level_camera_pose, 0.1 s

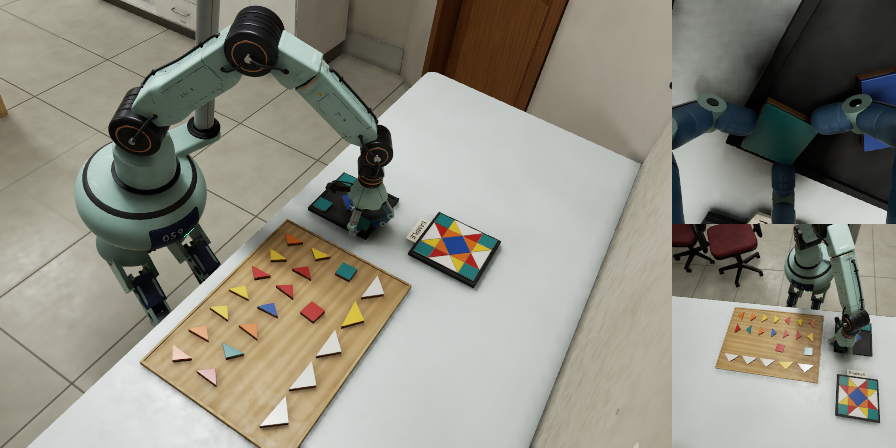R 149 1019 991, -1 100 -1, 53 1 85, 42, tips 0 -29 133, 26 14 132, -25 14 132. Base. Camera 1036, 6 72 69, 100 -8 0
R537755498499600499553501585042t500500500i500500500m500500500 B500500500

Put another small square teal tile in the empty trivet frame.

R537755497499600499553501585027t500504498i490496496m510497495
